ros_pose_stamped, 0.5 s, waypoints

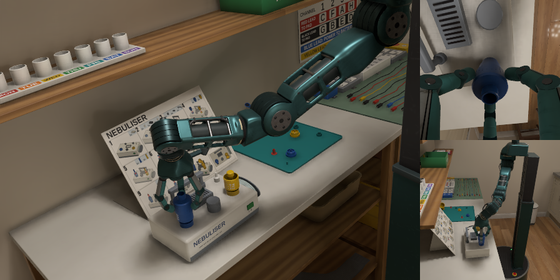R 255 523 152, 0 0 -100, -88 47 0, 50, tips 0 -33 152, 29 17 152, -29 17 152. Base. Camera -641 886 827, 78 -41 -47, -52 -84 -13
pose: {position: {x: 0.2547, y: 0.5229, z: 0.1520}, orientation: {x: -0.515, y: 0.857, z: 0.001, w: 0.001}}
gripper: {position: 0.0501}
thumb: {thumb_x: 0.0000, thumb_y: -0.0335, thumb_z: 0.1523}
index: {index_x: 0.0289, index_y: 0.0167, index_z: 0.1521}
middle: {middle_x: -0.0288, middle_y: 0.0166, middle_z: 0.1523}
base: {forward: 0.0000, left: 0.0000, turn_left: 0.000}

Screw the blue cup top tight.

pose: {position: {x: 0.2544, y: 0.5220, z: 0.1519}, orientation: {x: -0.859, y: 0.513, z: 0.000, w: -0.001}}
gripper: {position: 0.0556}
thumb: {thumb_x: 0.0000, thumb_y: -0.0348, thumb_z: 0.1523}
index: {index_x: 0.0305, index_y: 0.0176, index_z: 0.1521}
middle: {middle_x: -0.0310, middle_y: 0.0180, middle_z: 0.1523}
